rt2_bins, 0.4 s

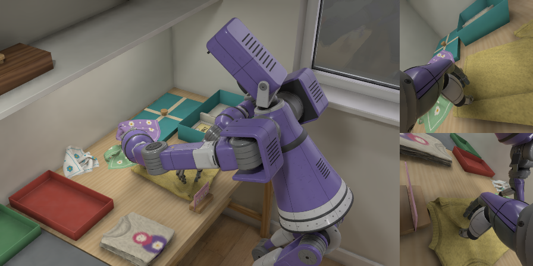R 394 12 28, 0 0 -100, 77 64 0, 32, tips 15 23 124, 21 70 125, 4 71 125, -12 71 122. L 608 16 30, 0 0 -100, -30 95 0, 30, tips 14 -24 124, 21 -69 125, 4 -69 125, -13 -70 121. Base. Camera -459 1295 1281, 44 -70 -55, -85 -53 0

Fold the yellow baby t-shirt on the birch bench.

0 127 123 127 128 128 128 168 128 128 128 128 128 128 128 128 128 128 128 128 128 128 140 128 128 129 176 128 128 128 128 128 128 128 128 128 128 128 128 128 128 128
